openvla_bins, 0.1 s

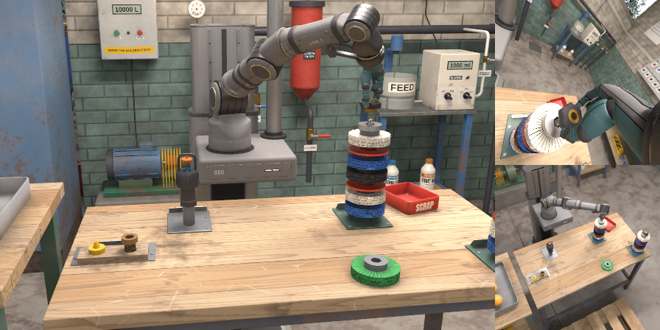R 297 -151 1303, 0 95 30, 59 -25 77, 28, tips 12 11 104, 13 65 105, 5 38 53. Base. Camera 559, 0 -95 -30

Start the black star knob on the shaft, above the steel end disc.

128 128 128 128 128 128 40 128 128 128 128 128 128 128 128 128 128 128 128
